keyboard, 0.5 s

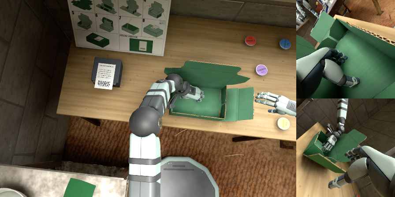R 472 902 181, -46 86 24, -76 -52 39, 80, tips 13 -8 104, 17 83 106, 3 87 105, -10 87 102. L 202 1026 236, 0 100 1, -99 0 12, 58, tips 13 -4 104, 17 -75 105, 3 -74 105, -11 -75 102. Base. Camera 1040, 1 97 22, 100 -1 0

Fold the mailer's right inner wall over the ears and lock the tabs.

R> f60 s1 x17 thumb 0 8 0 index 0 -7 0 middle 0 -7 0 ring 0 -8 0 L> z2
